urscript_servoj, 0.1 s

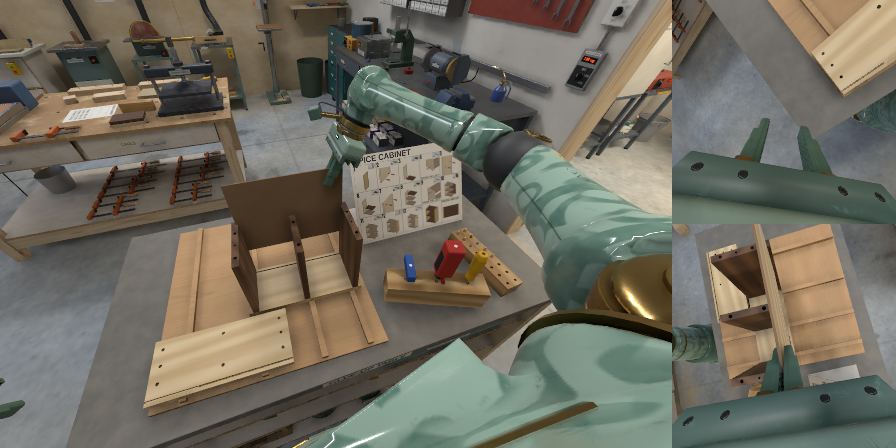R joints 75 48 -65 75 127 -101 -21, 546 -281 1191, 10 41 -91, 97 -24 0, 3. L joints 16 59 -20 119 78 -98 -1, 428 360 1087, 40 0 -92, -84 -41 -36, 40. Torso joints 514. Base. Head -30 45. Camera 93 -41 1554, 61 -35 -71, -50 -87 0
servoj([1.3038, 0.8337, -1.1284, 1.3102, 2.2124, -1.7624, -0.3599]) # right
rq_move(249) # right
servoj([0.2775, 1.0268, -0.3558, 2.0696, 1.3675, -1.7188, -0.0107]) # left
rq_move(162) # left
set_torso([0.514])
set_base([0.000, 0.000, 0.0000])
set_head([-0.5247, 0.7857])

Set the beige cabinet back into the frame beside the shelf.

servoj([1.2385, 0.8273, -1.1183, 1.2975, 2.1593, -1.6996, -0.4179]) # right
rq_move(255) # right
set_base([0.000, 0.000, 0.0001])
set_head([-0.5219, 0.7853])
